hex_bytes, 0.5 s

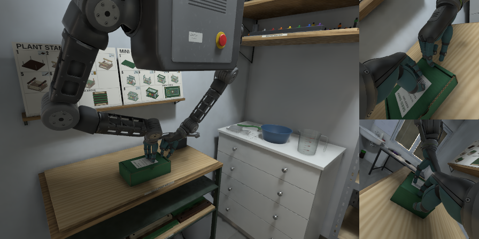R -63 487 962, -35 90 -26, -72 -43 -55, 13, tips 15 28 125, 15 68 126, 6 43 74, -10 41 66. L -124 476 910, -1 100 2, 29 3 -96, 24, tips 14 -26 125, 21 -65 125, 4 -64 125, -13 -64 122. Base. Camera 1446, 1 29 96, 100 -2 0

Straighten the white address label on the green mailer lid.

800800800800800800E2180080080080D7F38028008008008008008008217FA8018008008007147D87D47FD7F97A17FA7FF7997F77FF7D7801800800800
